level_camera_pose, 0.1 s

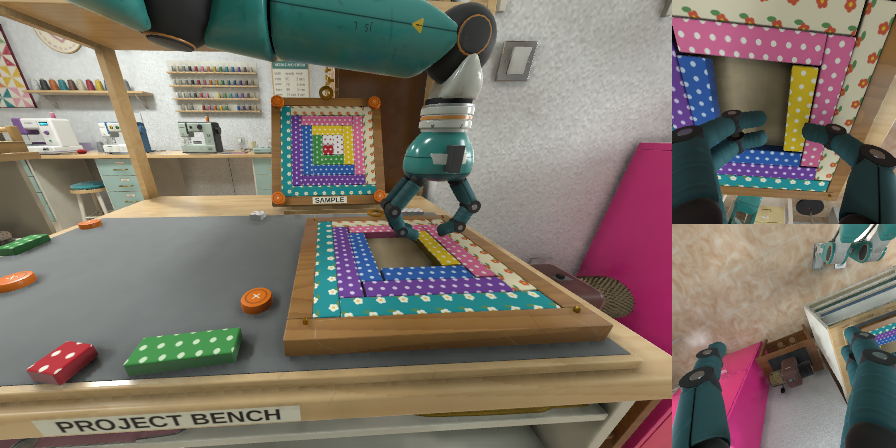R 458 -140 -34, 0 100 0, -95 0 30, 126, tips 0 -75 146, 12 74 147, -12 74 147. L 136 145 309, 0 100 1, 100 0 9, 34, tips 0 27 129, 12 -25 131, -12 -24 131. Base. Head 18 22. Camera 195, 0 37 93, 100 0 0
R615465241500600500405500530126t500500500i500500500m500500500 L534536327500600501600500509034t500500500i500500500m500500500 B500500500 E500500

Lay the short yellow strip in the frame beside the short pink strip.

R614465241 L521536324500600500598500519035
